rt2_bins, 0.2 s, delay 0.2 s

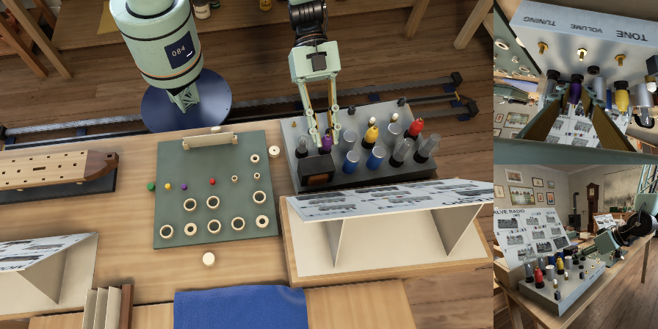R 860 -11 110, 70 -48 -52, 56 83 0, 31. Base. Camera 1109 -458 880, -39 27 -88, 68 73 -8

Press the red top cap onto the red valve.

0 126 129 129 128 128 128 196 128 128 128
